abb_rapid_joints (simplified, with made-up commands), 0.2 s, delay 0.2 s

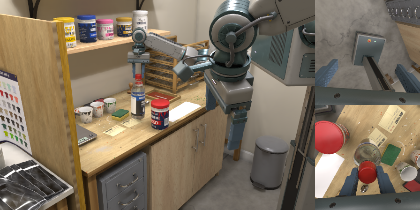R joints 25 42 88 41 -111 93, 561 -538 1070, 3 0 -100, 100 -8 3, 33. L joints -13 120 123 127 -59 30, 410 387 1252, -7 -27 -96, 13 -96 26, 110. Torso joints 917. Camera 585 890 1511, -8 -92 -39, -100 8 1
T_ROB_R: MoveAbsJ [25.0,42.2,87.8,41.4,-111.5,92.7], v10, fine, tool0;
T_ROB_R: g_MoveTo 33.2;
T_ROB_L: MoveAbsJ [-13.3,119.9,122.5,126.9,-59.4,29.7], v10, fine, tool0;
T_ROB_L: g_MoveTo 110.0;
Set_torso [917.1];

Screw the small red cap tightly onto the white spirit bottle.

T_ROB_R: MoveAbsJ [31.7,29.0,86.6,27.4,-113.3,86.7], v300, fine, tool0;
T_ROB_R: g_MoveTo 0.0;
T_ROB_L: MoveAbsJ [-7.9,98.5,119.1,121.2,-68.3,34.9], v500, fine, tool0;
